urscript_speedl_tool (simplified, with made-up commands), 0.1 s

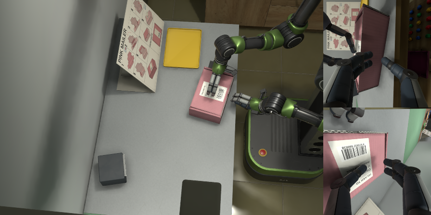R 129 1718 873, -28 66 -69, -16 -74 -65, 38, tips 0 -33 147, 12 23 147, -12 23 146. L 245 1784 853, -77 44 46, 44 89 -12, 19, tips 0 18 145, 12 -18 147, -12 -18 147. Base. Camera 1831, -5 91 42, 100 6 0

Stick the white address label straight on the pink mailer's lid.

right: speedl(in_tool([0.000, 0.000, 0.000, 0.00, 0.00, 0.00]), a=5)
right: rq_move(177)
right: set_thumb([0.000, 0.016, -0.004])
right: set_index([0.000, 0.000, 0.000])
right: set_middle([0.000, 0.000, 0.000])
left: speedl(in_tool([-0.020, -0.023, 0.030, -0.03, 0.36, 0.14]), a=5)
left: rq_move(217)
left: set_thumb([0.000, 0.000, 0.000])
left: set_index([0.000, 0.000, 0.000])
left: set_middle([0.000, 0.000, 0.000])
set_base([0.000, 0.000, 0.00])
